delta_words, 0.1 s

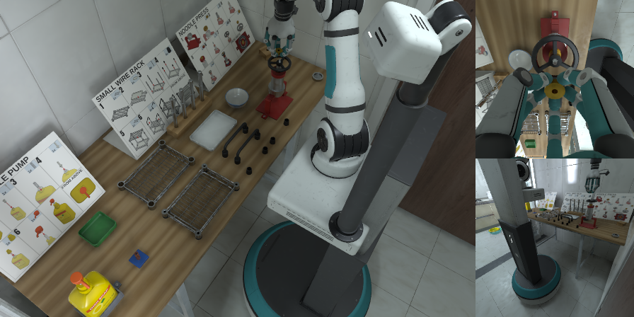R 162 1015 1218, 0 100 0, 5 0 -100, 24, tips 0 -19 147, 19 -6 146, 11 16 147, -12 17 147, -19 -6 147. Base. Camera 2093, 1 82 58, 100 -1 0

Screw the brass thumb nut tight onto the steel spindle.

R right 6 down 19 away 9 tipaway 0 close 15t500509496i490505494m493489494r508489493l513504493 B500500500
